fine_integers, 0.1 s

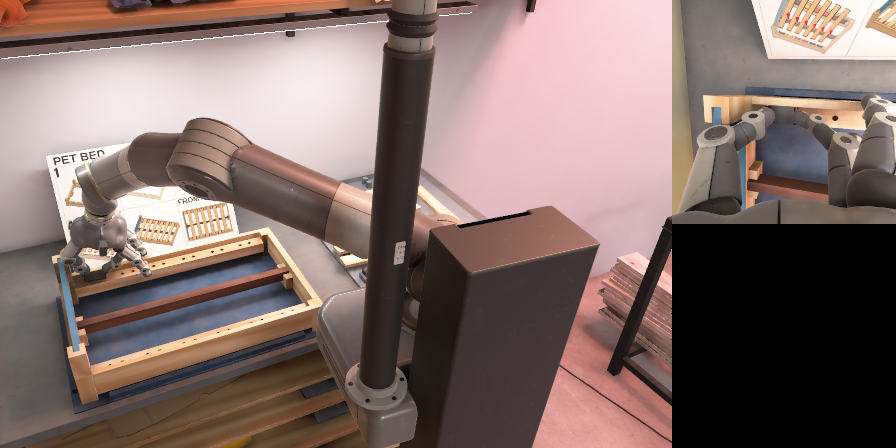R 601 542 93, 31 19 -93, 10 -98 -16, 24, tips 0 -25 175, 30 106 170, 0 22 177, -30 106 171. Base. Camera -590 443 919, 78 -32 -54, -36 -93 3
60088,54194,9332,-29196,-1058,-4864,2353,0,-2528,17534,3034,10597,17048,0,2154,17686,-3034,10566,17071,0,0,0

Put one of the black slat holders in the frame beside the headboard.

59867,54215,9605,-29234,-1045,-4815,2814,0,-2828,17534,3034,12097,16048,0,2554,17786,-3034,12066,15971,1,0,-5
